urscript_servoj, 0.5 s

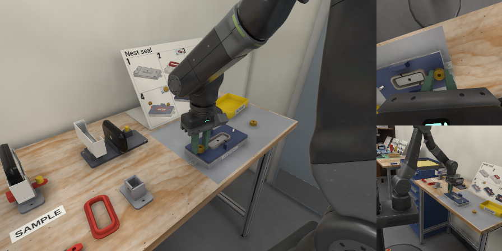R joints -14 29 104 0 47 -169, 462 34 45, 0 0 -100, -5 100 0, 25. Torso joints 449. Base. Camera 42 321 440, 73 -43 -53, -49 -87 2
servoj([-0.2488, 0.5061, 1.8087, -0.0053, 0.8254, -2.9430])
rq_move(197)
set_torso([0.449])
set_base([0.000, 0.000, 0.0000])

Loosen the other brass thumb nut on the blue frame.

servoj([-0.2492, 0.5005, 1.8046, -0.0055, 0.8353, -2.7507])
rq_move(162)
set_base([0.000, 0.000, 0.0001])
